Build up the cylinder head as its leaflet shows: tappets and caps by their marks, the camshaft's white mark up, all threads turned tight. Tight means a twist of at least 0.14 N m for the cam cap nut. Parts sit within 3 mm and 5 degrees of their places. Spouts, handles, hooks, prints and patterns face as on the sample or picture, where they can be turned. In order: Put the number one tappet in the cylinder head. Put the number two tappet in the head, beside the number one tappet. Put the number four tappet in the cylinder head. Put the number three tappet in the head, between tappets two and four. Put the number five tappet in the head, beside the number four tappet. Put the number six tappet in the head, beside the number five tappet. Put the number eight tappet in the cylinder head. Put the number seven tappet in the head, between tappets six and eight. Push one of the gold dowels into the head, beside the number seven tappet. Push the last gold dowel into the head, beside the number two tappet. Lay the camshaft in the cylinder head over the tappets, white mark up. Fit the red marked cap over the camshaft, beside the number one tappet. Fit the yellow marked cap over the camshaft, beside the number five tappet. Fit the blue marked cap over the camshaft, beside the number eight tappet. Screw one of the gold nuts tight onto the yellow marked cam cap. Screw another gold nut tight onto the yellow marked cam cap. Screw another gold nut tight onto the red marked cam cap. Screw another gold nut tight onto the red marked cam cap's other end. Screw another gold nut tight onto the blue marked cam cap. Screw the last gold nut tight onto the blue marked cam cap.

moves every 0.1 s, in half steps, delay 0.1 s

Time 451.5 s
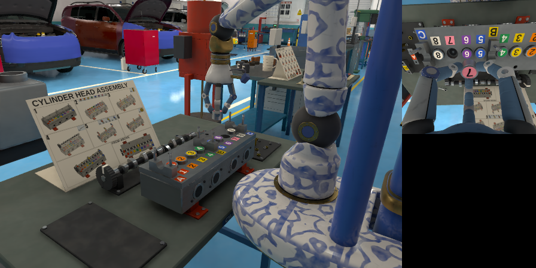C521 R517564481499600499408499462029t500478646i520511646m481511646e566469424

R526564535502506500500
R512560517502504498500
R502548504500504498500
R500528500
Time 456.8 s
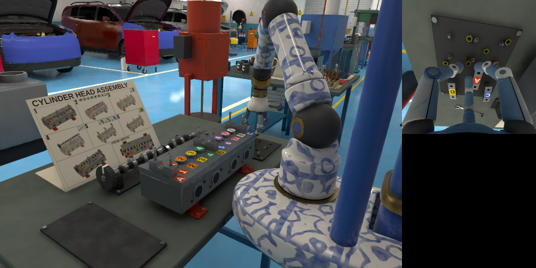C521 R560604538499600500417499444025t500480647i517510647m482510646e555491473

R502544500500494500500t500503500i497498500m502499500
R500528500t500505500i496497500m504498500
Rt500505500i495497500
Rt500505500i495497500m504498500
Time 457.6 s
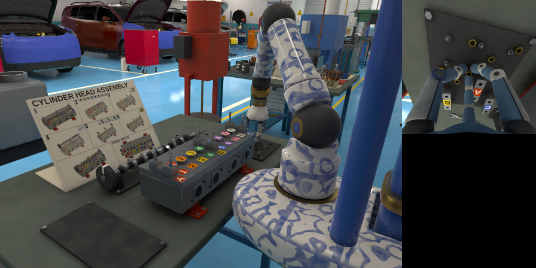C521 R560612538499600500420499440010t500488647i511506648m488507647e555495478

Rt500505497i493496495m507496496
Rt500508495i489494492m511494493
Ri488494493m511493493
Ri489494494m510494494
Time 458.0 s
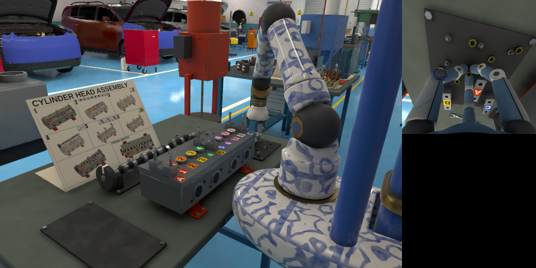C521 R560612538499600500420499440007t500489646i509505646m489507646e555495478

Rt500508496
hold
R500494500
R500470500
R500442500
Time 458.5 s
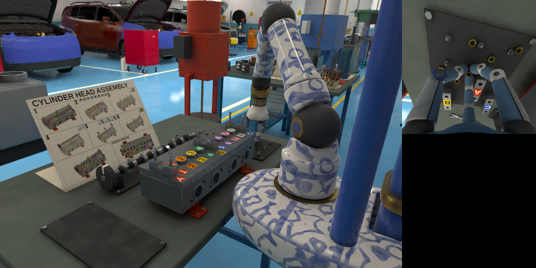C521 R560612538499600500420499440007t500489646i509505646m489506646e555494477

R498416496
R493400493
R482396484
R469400473
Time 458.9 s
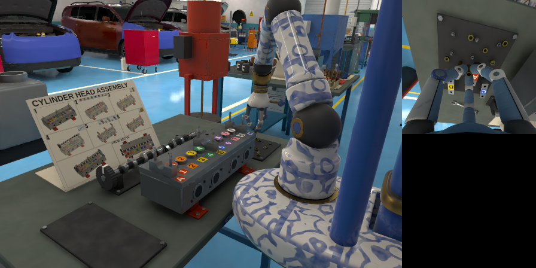C521 R560596538499600500420499440007t500489646i509505646m489506646e556487470

R453410461
R445420454
R436432447
R429442441
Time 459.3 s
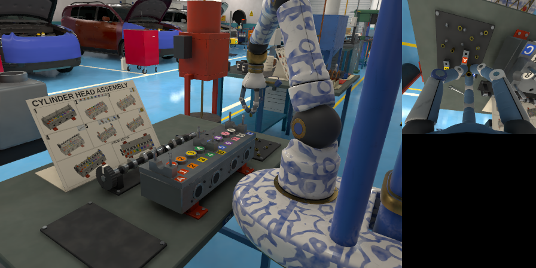C521 R550576530499600500420500440007t500489646i509505646m489506646e557479456

R424452436
R422460434
R418466433
R418470431
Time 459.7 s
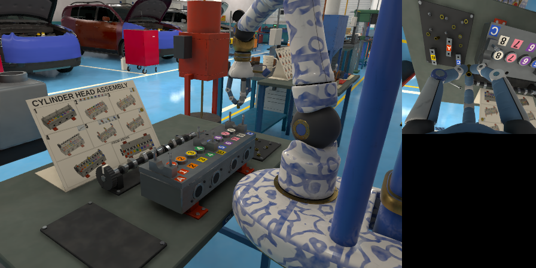C521 R535565517499600500420500440007t500489646i509505646m489506646e557473443

R416480429
R418494431500500500500
R423520436
R433544443
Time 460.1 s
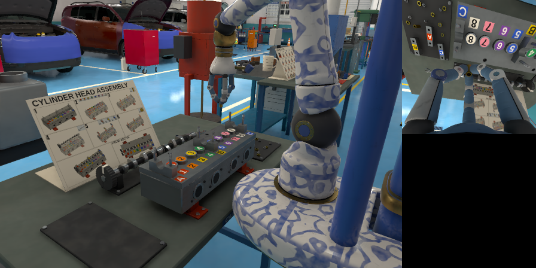C521 R517561502500600500420500440007t500489646i509505646m489506646e557471435

R456566465
R480574484
R496566496
R500550498e477508513
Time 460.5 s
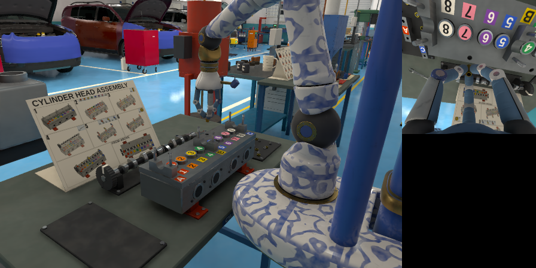C521 R507574494500600500420500440007t500489646i509505646m489506646e552473437

R500528500
hold
hold
hold
